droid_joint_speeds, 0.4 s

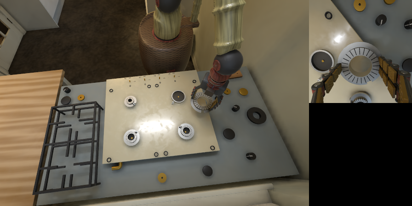R joints -9 5 38 98 0 38 49, 524 77 120, 0 0 -100, 65 76 0, 91. Torso joints 268. Base. Camera 781 -193 747, -42 5 -91, 18 98 -4

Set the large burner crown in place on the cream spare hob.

[0.33, -0.34, 0.09, 0.39, -0.01, -0.16, 0.78, 0.37, 0.000, 0.000, 0.000, 0.000]
